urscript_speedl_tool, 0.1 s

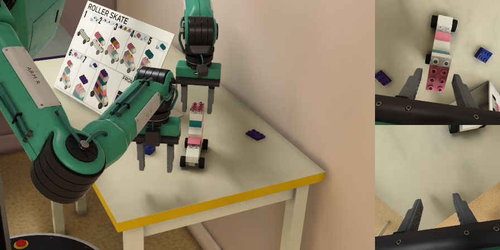R -55 727 1177, 1 100 1, 99 -1 -11, 54. L 43 672 1377, 0 100 1, -99 0 11, 54. Base. Camera 799, 1 47 89, 100 -3 0

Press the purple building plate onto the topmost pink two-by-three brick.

speedl(in_tool([0.000, 0.000, 0.000, 0.00, 0.00, 0.00]), a=5) # right
rq_move(129) # right
speedl(in_tool([-0.029, -0.052, -0.140, -0.01, 0.00, -0.41]), a=5) # left
rq_move(129) # left
set_base([0.000, 0.000, 0.00])
